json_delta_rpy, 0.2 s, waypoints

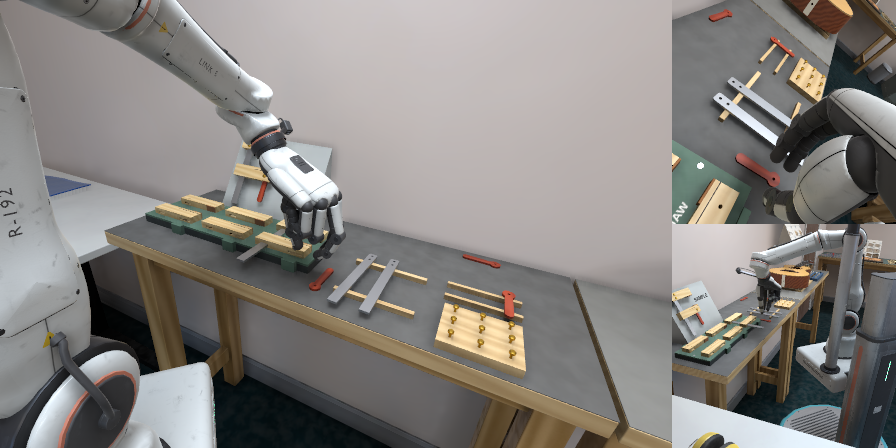R 389 275 80, -2 1 -100, 69 -72 -2, 31, tips 21 40 176, 33 93 178, 9 93 178, -14 57 94, -31 55 85. Base. Camera 216 -267 392, 35 84 -42, 93 -36 6

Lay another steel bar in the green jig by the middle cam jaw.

{"arm": {"position": {"x": 50.6, "y": -44.2, "z": -5.2}, "rotation": {"roll": -0.5, "pitch": -0.9, "yaw": -0.1}, "thumb": {"thumb_x": 0.0, "thumb_y": 0.6, "thumb_z": 0.0}, "index": {"index_x": -0.1, "index_y": -0.4, "index_z": -0.5}, "middle": {"middle_x": 0.0, "middle_y": 0.1, "middle_z": 0.0}, "little": {"little_x": 0.2, "little_y": 0.2, "little_z": 0.0}}, "base": {"forward": 0.1, "left": 0.1, "turn_left": 0.0}}
